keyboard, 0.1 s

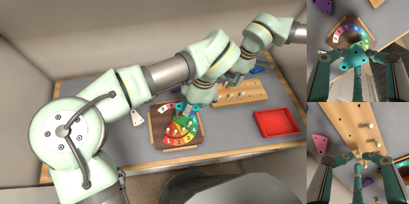R 289 572 374, 0 100 0, -78 0 -62, 24, tips 0 -20 147, 17 10 146, -17 10 146. L 104 482 218, 0 100 0, 100 0 -5, 41, tips 0 27 146, 26 -15 146, -24 -15 146. Base. Camera 683, -5 90 43, 100 5 0

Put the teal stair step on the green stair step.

R> f2 L> f2 w1 q1 x15
